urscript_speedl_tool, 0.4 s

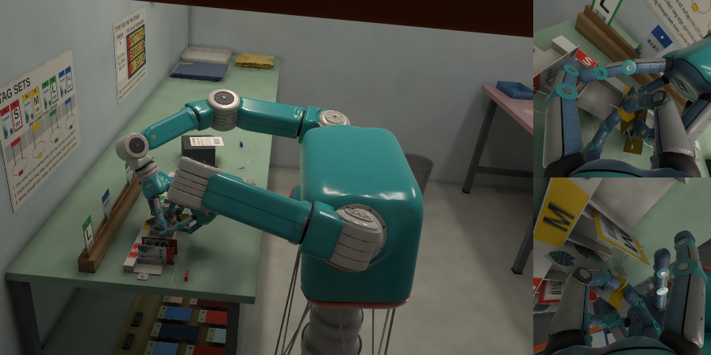R -185 718 1117, 55 82 -17, 82 -57 -6, 11, tips 0 -13 111, 85 0 117, 0 12 111, -84 0 117. L -192 716 1093, -88 48 6, -47 -88 10, 9, tips 0 11 111, 76 0 122, 0 -12 111, -85 0 117. Base. Camera 788, 4 46 89, 100 -8 0

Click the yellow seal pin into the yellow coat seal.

speedl(in_tool([0.004, 0.000, -0.013, 0.00, -0.05, 0.01]), a=5) # right
rq_move(224) # right
set_thumb([0.000, -0.004, 0.000]) # right
set_index([0.011, 0.000, -0.008]) # right
set_middle([0.000, 0.000, 0.000]) # right
set_ring([-0.019, 0.000, -0.015]) # right
speedl(in_tool([0.000, 0.000, 0.000, 0.00, 0.00, 0.00]), a=5) # left
rq_move(255) # left
set_thumb([0.000, 0.000, 0.000]) # left
set_index([0.000, 0.000, 0.000]) # left
set_middle([0.000, 0.000, 0.000]) # left
set_ring([0.000, 0.000, 0.000]) # left
set_base([0.000, 0.000, 0.000])
